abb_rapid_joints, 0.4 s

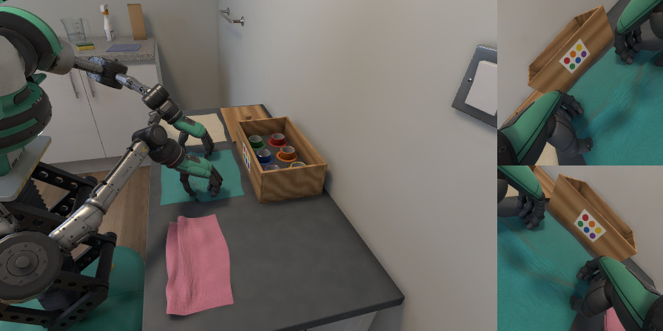R joints 40 41 -50 120 23 -79 50, 480 -100 795, 0 0 -100, 99 15 0, 39, tips 15 25 124, 21 76 125, 4 81 125, -13 76 122, -27 78 109. L joints 57 46 -68 118 30 -71 55, 488 86 795, 1 0 -100, -97 24 -1, 49, tips 14 -12 124, 21 -74 125, 4 -77 125, -13 -74 122, -28 -76 109. Torso joints 210. Base. Camera 452 -741 1312, 21 80 -56, 97 -24 2
T_ROB_R: MoveAbsJ [40.2,41.0,-50.4,120.4,22.6,-79.3,49.5], vmax, fine, tool0;
T_ROB_R: g_MoveTo 39.1;
T_ROB_R: Set_thumb [15.5,24.5,123.7];
T_ROB_R: Set_index [21.0,76.0,125.4];
T_ROB_R: Set_middle [4.0,81.2,125.1];
T_ROB_R: Set_ring [-12.8,75.7,121.8];
T_ROB_R: Set_little [-27.5,78.2,109.1];
T_ROB_L: MoveAbsJ [57.1,46.1,-68.2,118.1,29.9,-71.0,55.4], vmax, fine, tool0;
T_ROB_L: g_MoveTo 48.9;
T_ROB_L: Set_thumb [14.4,-12.0,124.2];
T_ROB_L: Set_index [20.9,-74.4,125.1];
T_ROB_L: Set_middle [4.0,-77.3,125.4];
T_ROB_L: Set_ring [-12.5,-74.1,121.9];
T_ROB_L: Set_little [-28.0,-76.3,109.3];
Set_torso [209.6];
Set_base [0.0,0.0,0.0];

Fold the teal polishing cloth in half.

T_ROB_R: MoveAbsJ [40.1,40.9,-50.5,120.1,22.8,-79.4,49.4], vmax, fine, tool0;
T_ROB_R: g_MoveTo 12.4;
T_ROB_R: Set_thumb [16.4,37.4,121.2];
T_ROB_R: Set_index [20.5,63.4,123.4];
T_ROB_R: Set_middle [4.2,70.0,123.9];
T_ROB_R: Set_ring [-12.8,66.7,121.8];
T_ROB_R: Set_little [-27.5,68.9,109.2];
T_ROB_L: MoveAbsJ [57.0,46.1,-68.3,117.9,29.8,-70.8,55.5], vmax, fine, tool0;
T_ROB_L: g_MoveTo 12.5;
T_ROB_L: Set_thumb [16.4,-39.8,119.2];
T_ROB_L: Set_index [20.9,-61.2,122.7];
T_ROB_L: Set_middle [4.1,-68.8,123.5];
T_ROB_L: Set_ring [-12.5,-69.2,121.9];
T_ROB_L: Set_little [-27.5,-71.2,109.3];
Set_base [0.2,0.0,0.0];
